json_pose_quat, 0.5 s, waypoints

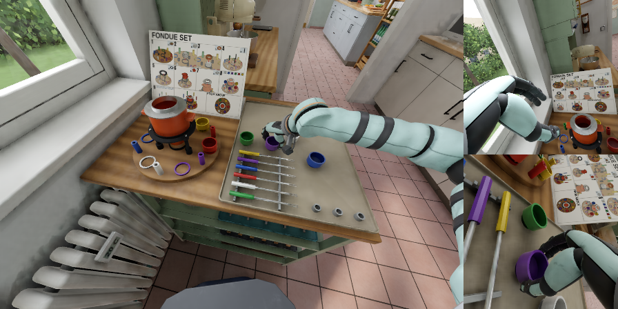R 573 -208 35, 14 -22 -97, 83 55 0, 45, tips 13 10 104, 18 67 105, 3 67 105. L 396 225 486, 36 -42 -84, -92 -33 -23, 45, tips 12 -10 104, 20 -67 105, 6 -68 105. Base. Head -6 36. Camera 199 -10 424, 64 -9 -76, -11 -99 3
{"right": {"position": [0.573, -0.208, 0.035], "rotation": [0.114, 0.468, 0.874, -0.063], "gripper": 0.045, "thumb": [0.013, 0.010, 0.104], "index": [0.018, 0.067, 0.105], "middle": [0.003, 0.067, 0.105]}, "left": {"position": [0.396, 0.225, 0.486], "rotation": [0.061, 0.765, -0.577, 0.280], "gripper": 0.045, "thumb": [0.012, -0.010, 0.104], "index": [0.020, -0.067, 0.105], "middle": [0.006, -0.068, 0.105]}, "base": [0.000, 0.000, 0.000], "head": [-0.111, 0.634]}

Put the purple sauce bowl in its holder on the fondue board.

{"right": {"position": [0.561, -0.161, 0.101], "rotation": [0.119, 0.419, 0.899, -0.055], "gripper": 0.030, "thumb": [0.014, 0.029, 0.102], "index": [0.017, 0.054, 0.103], "middle": [0.003, 0.060, 0.103]}}
